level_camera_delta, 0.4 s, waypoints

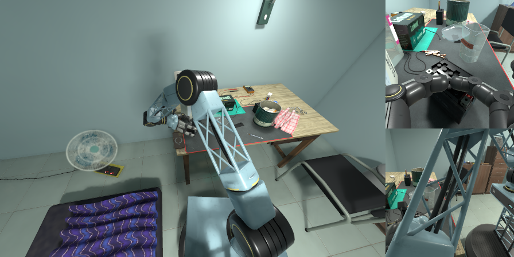R -14 648 648, 93 30 22, 24 -2 -97, 1, tips 0 -14 158, 30 106 171, 0 11 160, -30 105 171. Base. Head 2 48. Camera 1497, 0 74 67, 100 0 0

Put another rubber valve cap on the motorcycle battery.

R500502500500499500499t500502499i500500500m500497498r500500500 B500500500 E500500
